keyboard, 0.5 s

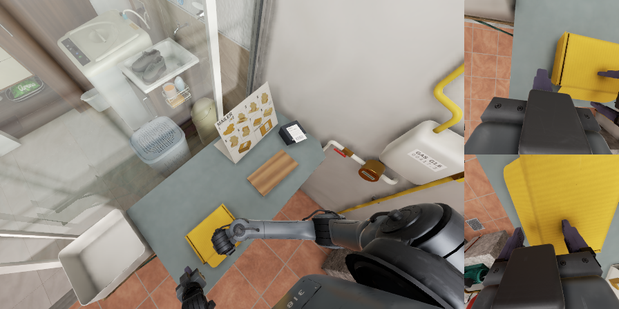R -35 925 18, -2 100 1, -66 -2 75, 80. L -178 873 -91, -33 86 38, 75 0 66, 0. Base. Camera 1894, 0 89 45, 100 0 0

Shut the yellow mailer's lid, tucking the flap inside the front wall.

R> r40 s1
